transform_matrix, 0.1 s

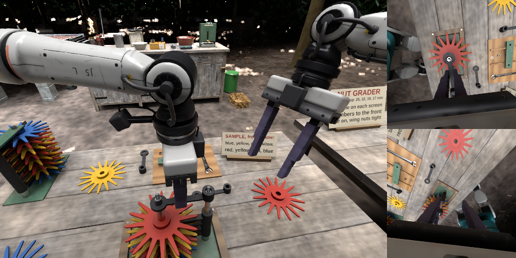R 475 -18 262, -28 20 -94, -59 -81 0, 66. L 367 142 196, 0 0 -100, 87 50 0, 13. Base. Camera 153 31 530, 78 30 -55, 35 -94 0
right matrix: 0.760 -0.588 -0.277 0.475 -0.553 -0.809 0.201 -0.018 -0.342 0.001 -0.940 0.262; gripper: 0.066
left matrix: -0.502 0.865 0.000 0.367 0.865 0.502 0.003 0.142 0.003 0.001 -1.000 0.196; gripper: 0.013
base: 0.000 0.000 0.000

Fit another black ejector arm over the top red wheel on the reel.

right matrix: 0.760 -0.588 -0.277 0.475 -0.553 -0.809 0.200 -0.018 -0.342 0.001 -0.940 0.262
left matrix: -0.502 0.865 0.000 0.367 0.865 0.502 0.001 0.142 0.001 0.001 -1.000 0.166; gripper: 0.007
